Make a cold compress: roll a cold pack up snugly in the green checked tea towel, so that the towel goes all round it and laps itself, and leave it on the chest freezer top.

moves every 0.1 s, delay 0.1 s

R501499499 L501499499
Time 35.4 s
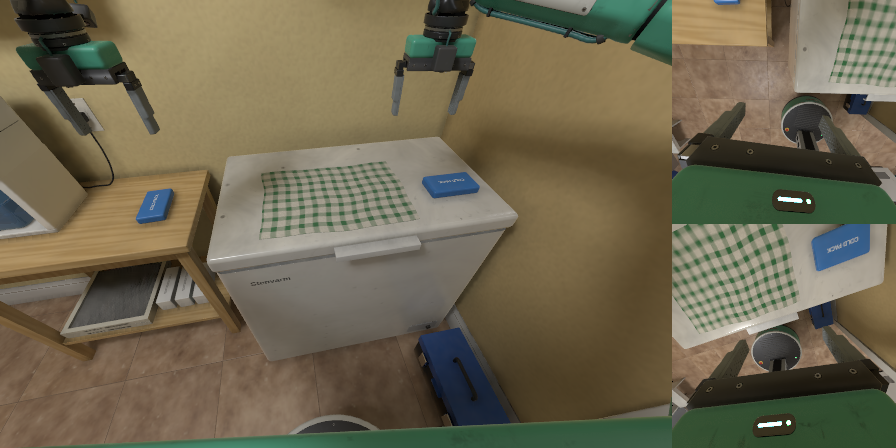C545 R543552389500600500600500504110e601509318 L400548362500600500600500504110e359508279

B504500498
B513500494
B525500489
B536500485
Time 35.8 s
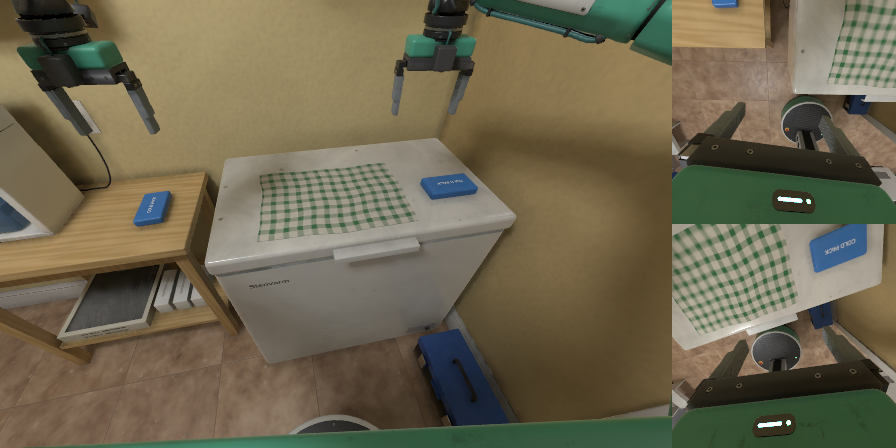C545 R543551390500600500600500504110e601509320 L400548363500600501600500504110e359508281

L501501503 B544500481
B548499479
R501498497 B549499478
B546499479
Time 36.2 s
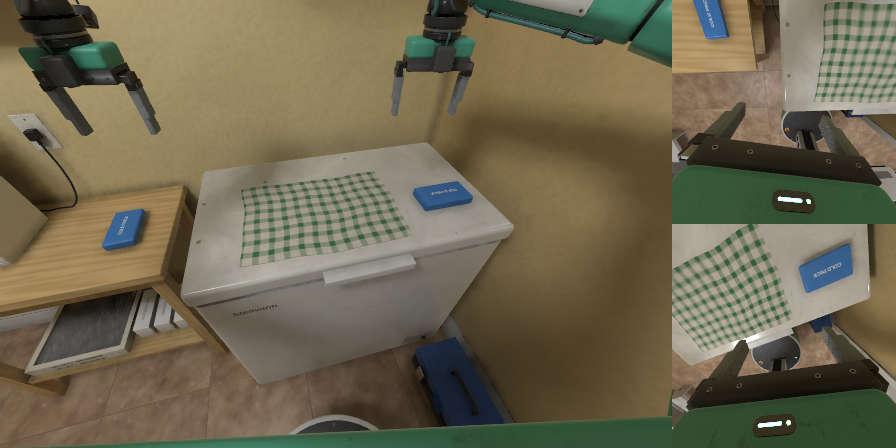C545 R543552389500600499600500504110e601509317 L400549363500600500600500504110e359508279

B539500482
B530500487
B518500492
hold
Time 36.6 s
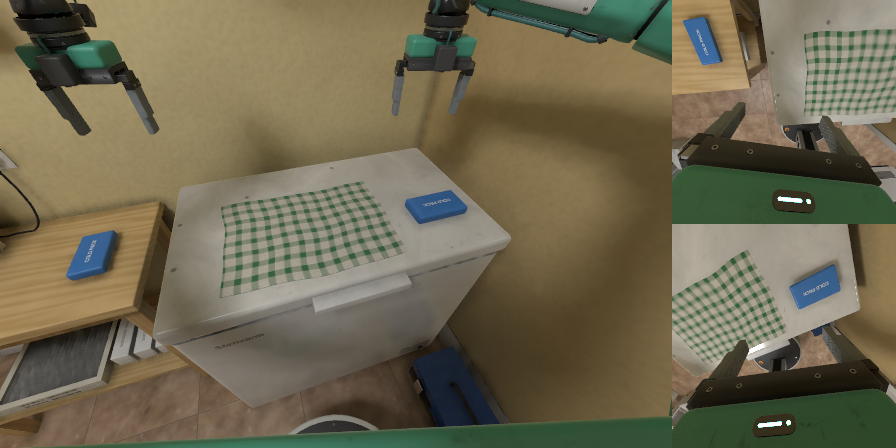C545 R543552388500600499600500504110e602509316 L400548362500600500600500504110e359508278

hold
hold
hold
hold
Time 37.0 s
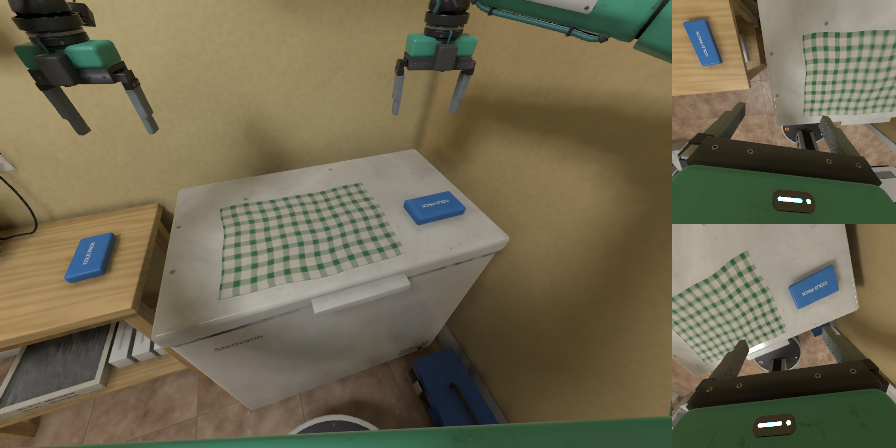C545 R543551389500600500600500504110e602509318 L400548362500600501600500504110e359508280

hold
hold
hold
hold
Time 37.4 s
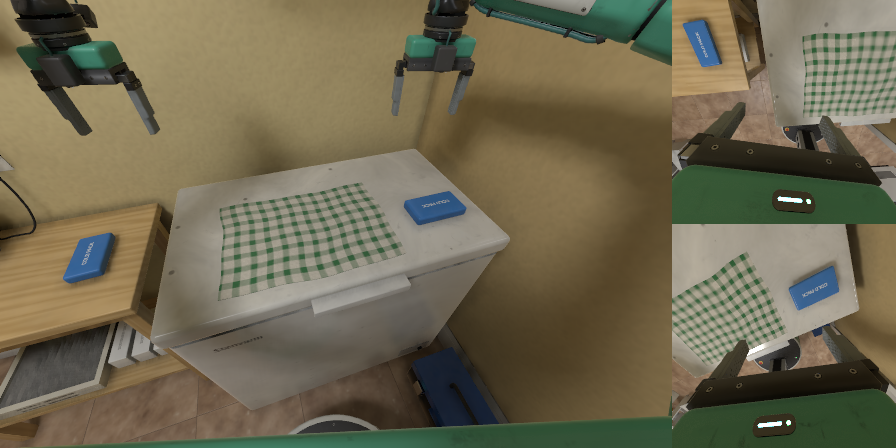C545 R543552389500600500600500504110e601509317 L400548362500600500600500504110e359508279

hold
R504506500500504500500
R507513501500508500500
R511521501501513500500
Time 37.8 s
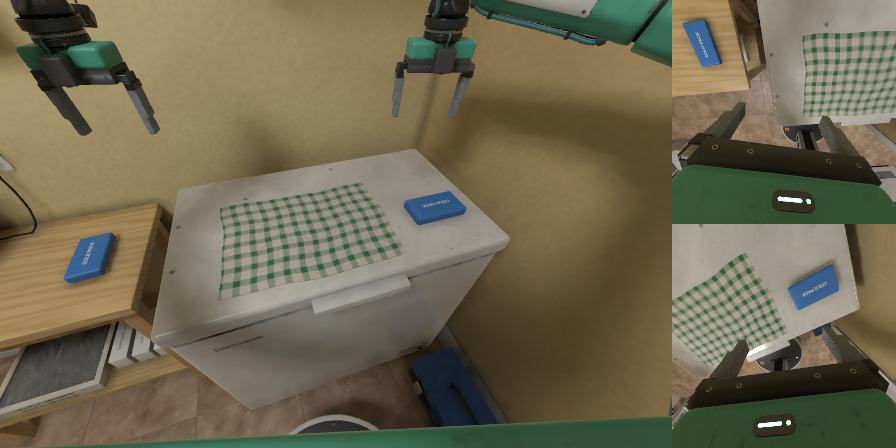C545 R544554389500600499600500498110e603510318 L400548362500600500600500504110e359508279

R513525502502517499500
R514528502501518499500
R514529503501519500500
R514530503501519500500e506509501
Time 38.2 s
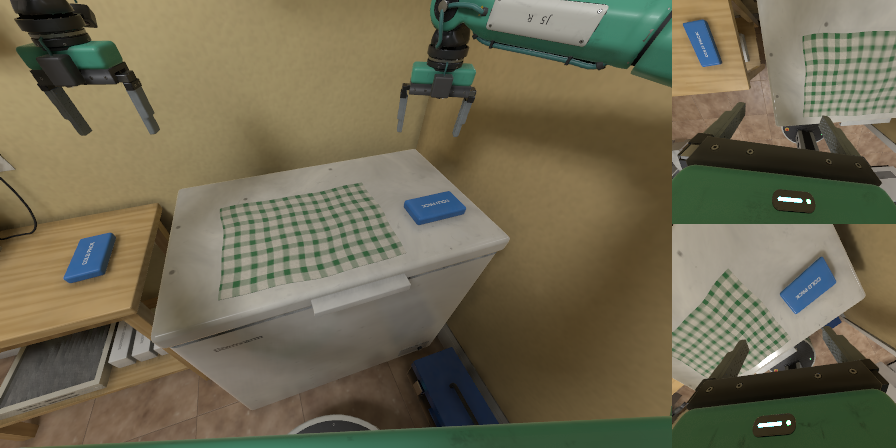C545 R549566391501600501596499473110e607514317 L400548362500600500600500504110e359508279

R514529502501518499500
R514528502501518499500
R514528502501519500500
R514530503501519500500
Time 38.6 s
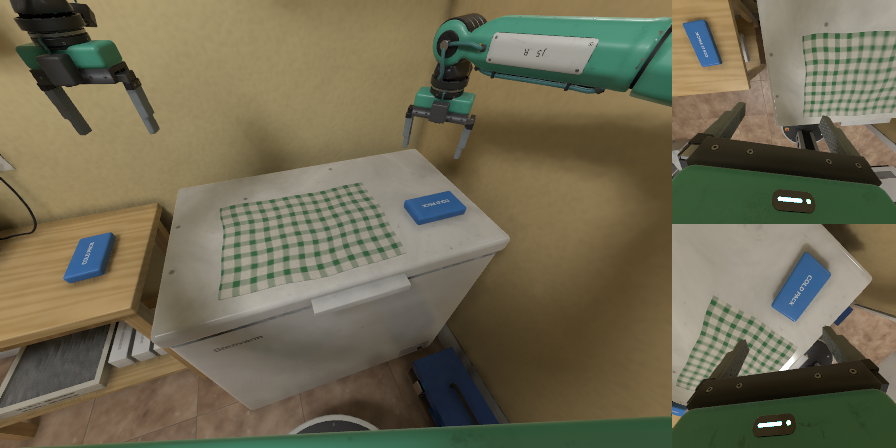C545 R555579392503600502585499448110e610518317 L400548362500600500600500504110e359508279

R514529503501518499500
R514529502501518499500
R514529502502518499500e503509502
R514528502502519499500e501508503
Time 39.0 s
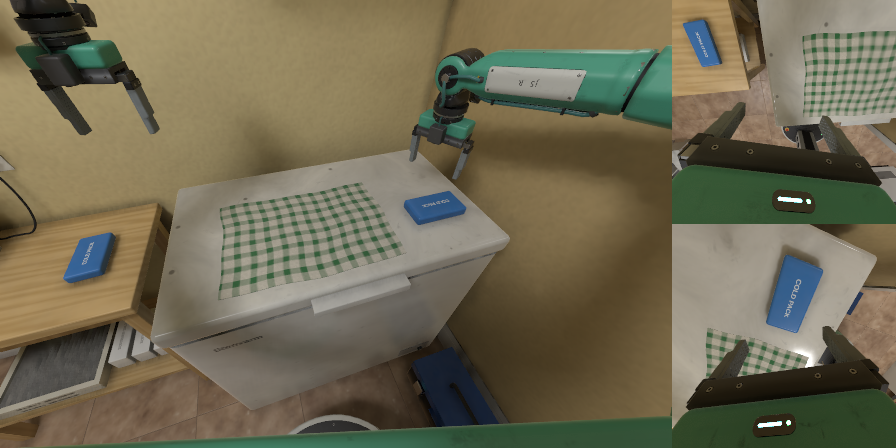C545 R561592394504600502568499427110e612522317 L400548362500600500600500504110e359508279

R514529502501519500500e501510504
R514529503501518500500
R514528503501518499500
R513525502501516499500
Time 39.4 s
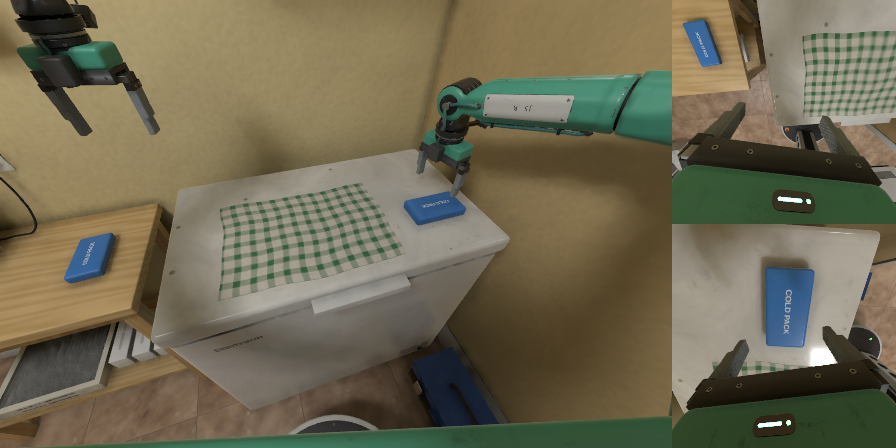C545 R567604395506600502546499411110e613526319 L400549362500600500600500504110e359508279

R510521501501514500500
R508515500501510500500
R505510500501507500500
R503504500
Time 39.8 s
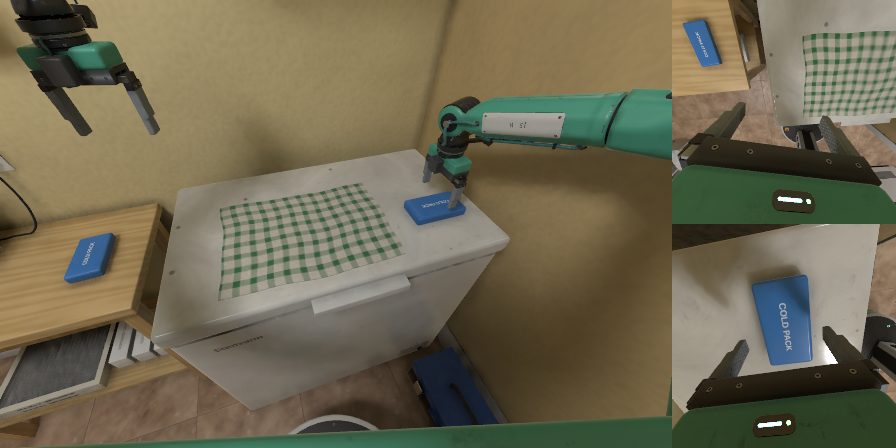C545 R570612396507600502531500405110e614530319 L400548362500600500600500504110e359508279

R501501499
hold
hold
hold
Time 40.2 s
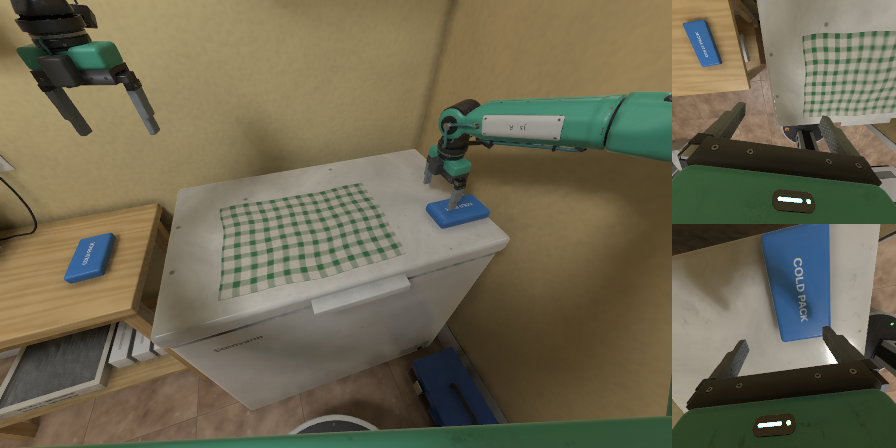C545 R570612396507600502530500405110e614530319 L400548362500600500600500504110e359508279

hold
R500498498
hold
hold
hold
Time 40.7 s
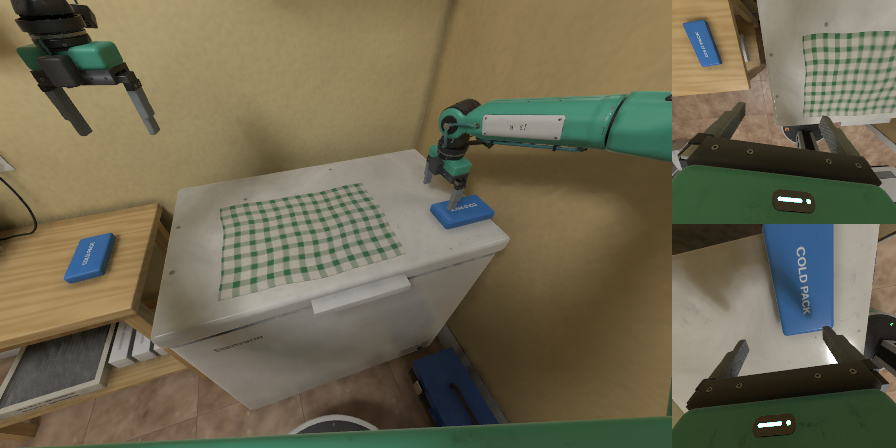C545 R570612396507600502530500405110e614530319 L400548362500600500600500504110e359508279

R508500497
R517501494
R528503491e519511489
R535504489e523514486
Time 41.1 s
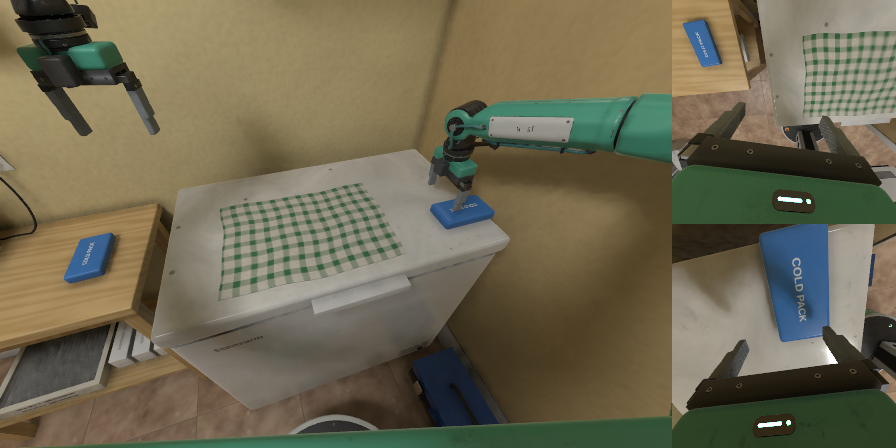C545 R575613394507600502530500405110e617530317 L400549362500600500600500504110e359508279

R539508488
R534511489
R521516493
R508519497
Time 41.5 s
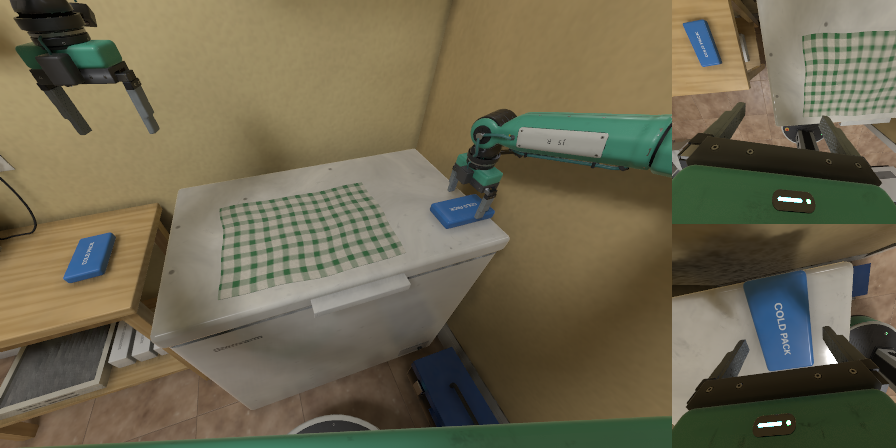C545 R589617390506600502530500405110e627535310 L400548362500600500600500504110e359508280

R501518499
R500514499
hold
R500501499
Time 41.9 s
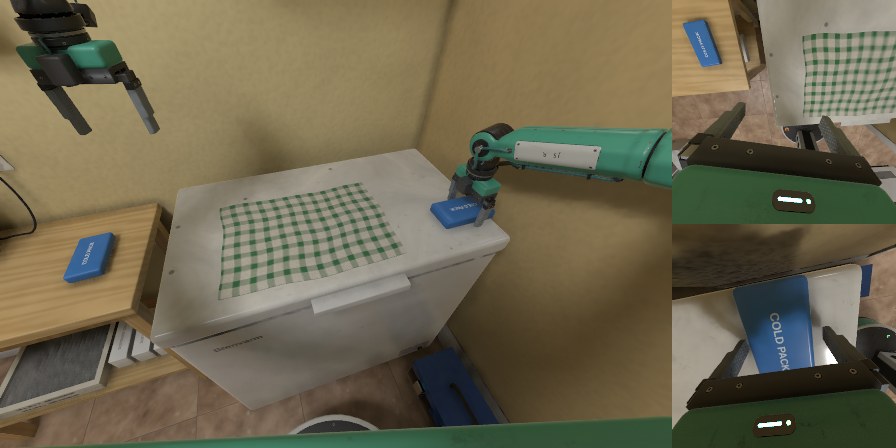C545 R590623390507600502530500405110e627538311 L400548362500600500600500504110e359508279

hold
hold
R500499499500501500477
hold
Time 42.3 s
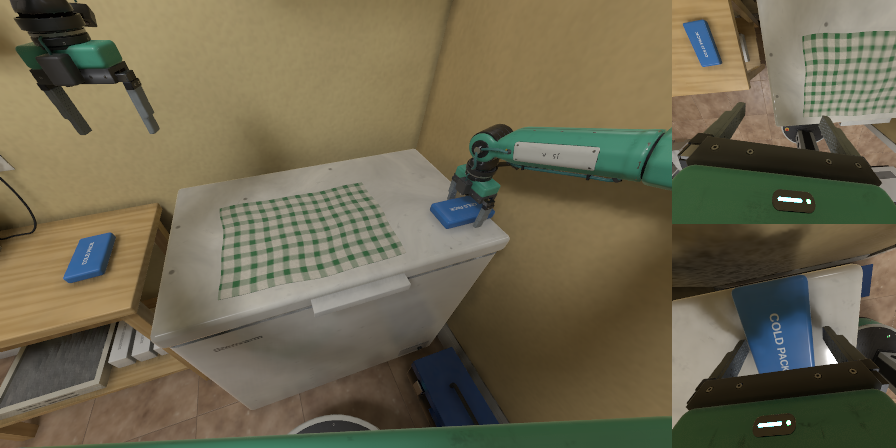C545 R590624390507600502530500405109e627538311 L400548362500600500600500504110e359508279

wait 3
R500499499500500500496
hold
hold
R495489499500498500500 L500503501500500500460
R489478498500495500500 L501507503500499500460
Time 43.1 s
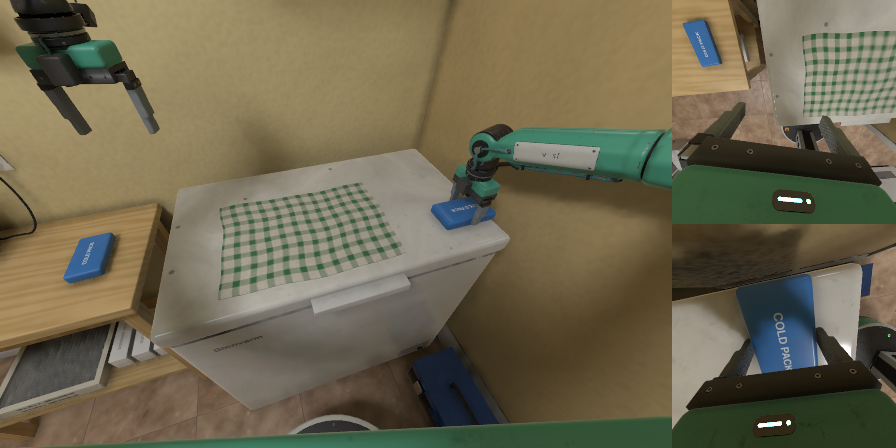C545 R590623390507600502530500404090e627538311 L400548362500600500600500504110e359508279

R478468498500492500500 L501512505501498500460
R469464497500489500500e488482506 L501515506501498500460
R462472496500486499500 L500515506501498500468
R459484497500483499500 L500512505
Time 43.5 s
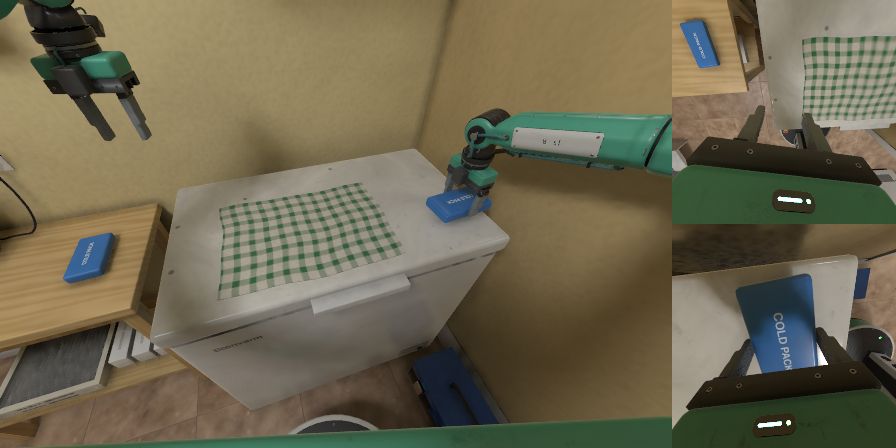C545 R580611390506600503542500409090e623531312 L401554365500600501600500507035e359510282

R457494496500482500500 L501511505501498500500
R455497496500482501500 L502511505
R454498496500481500500 L502510504
R454498496500481500500e475498517 L501510504501499500500
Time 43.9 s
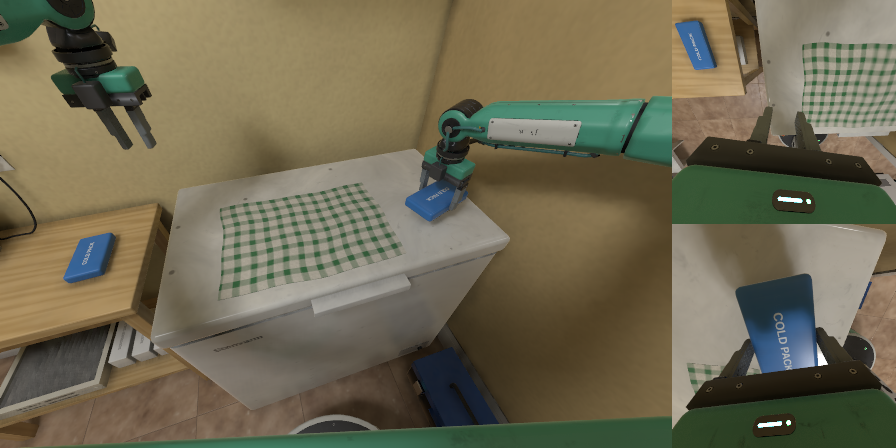C545 R561610388506600504564500423090e616531318 L401559368500600502600500509034e359512283

R454498496500482500500e474497516 L501510505501498500500
R454498496501482501500e473498516 L501510504
R454498496500482501500 L502510504500498500500
R455497495500482500500 L502510505e505501508
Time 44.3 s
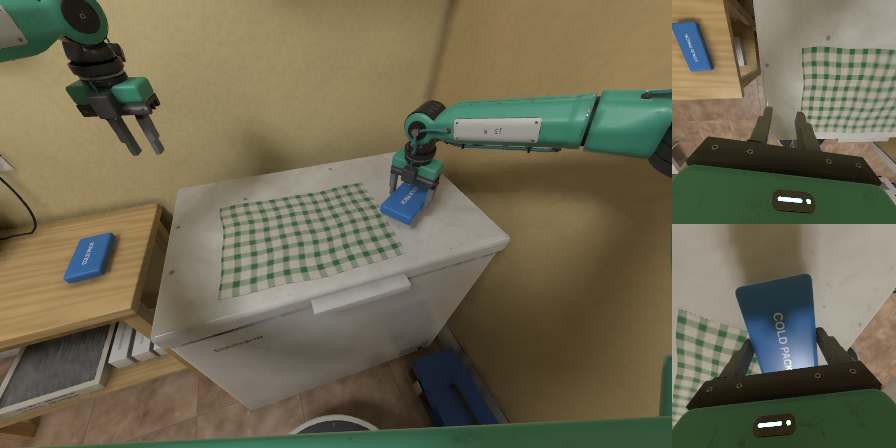C545 R542610387504600506583500444090e605530324 L402564370500600502599500511034e360513285

R455498495500481500500 L501510505501499501500e505500507
R455498496500481500500 L501510505501499501500
R455498496500482500500 L502510504501498500500
R454498496501482500500 L502510504
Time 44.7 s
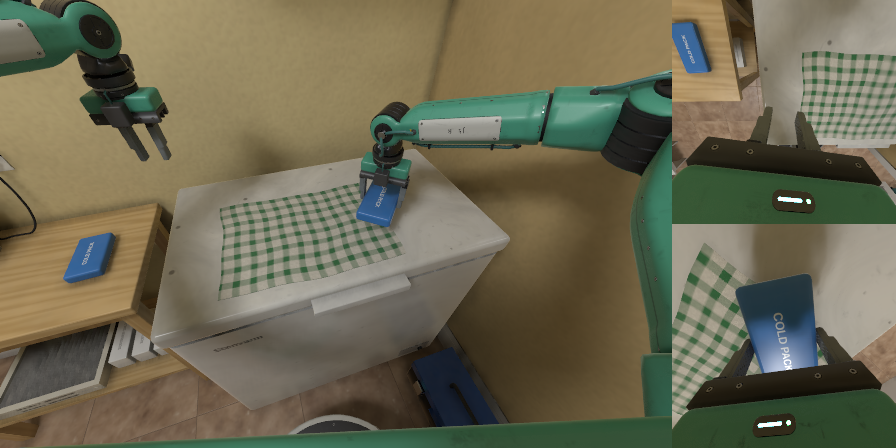C545 R523610386503600506595499468090e593530330 L402568373499600503599500513034e361514287

R454498495501482501500 L502510504501498500500
R455498495500482501500 L502510505
R455497496500482500500e463505510 L502510505501499500500
R456498496500482500500e461504509 L502510505501499500500
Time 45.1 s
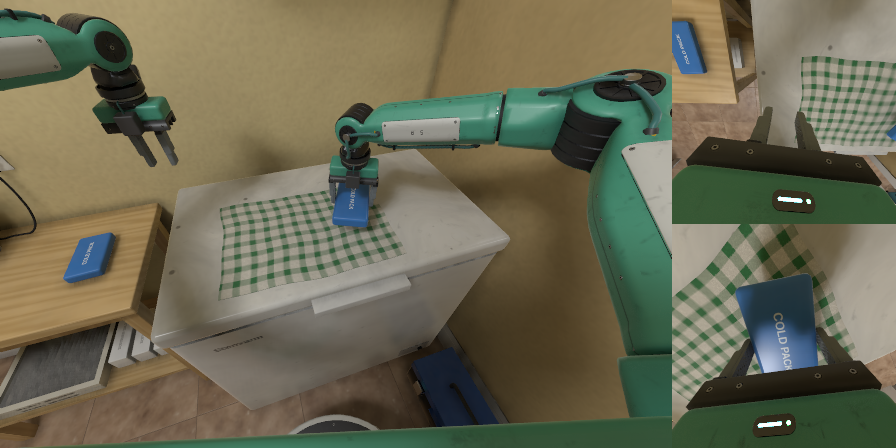C545 R503610384500600507600500494090e579532335 L403573376499600504599500516034e362515289

R456500496500481500500e463507507 L502510504
R458504496500482501500e464511507 L502510504500498500500e503509510
R464513496501485501500 L503511506501498501500e502514511
R472522497501489500500 L503512506501498501500
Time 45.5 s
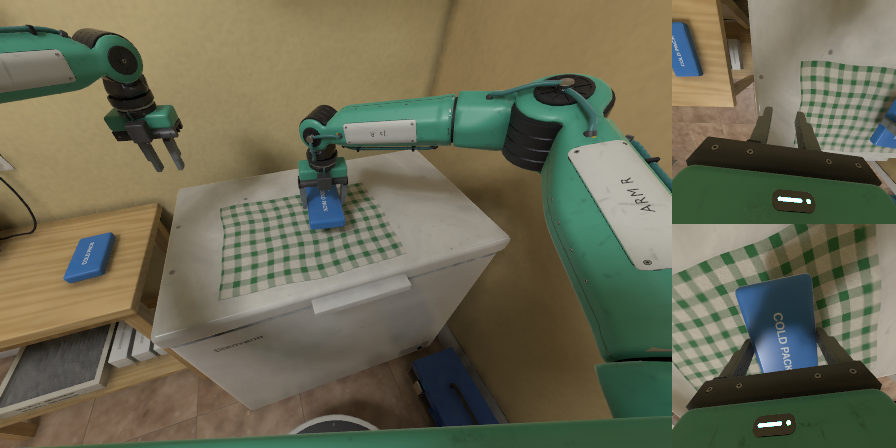C545 R485612383498600506598500521090e565536337 L403578378499600504598500518034e362519292

R482525497500492500500 L502511505
R489520498500495500500 L502507504501499500500
R496513498 L502504502
R499508498 L502502500500499500500
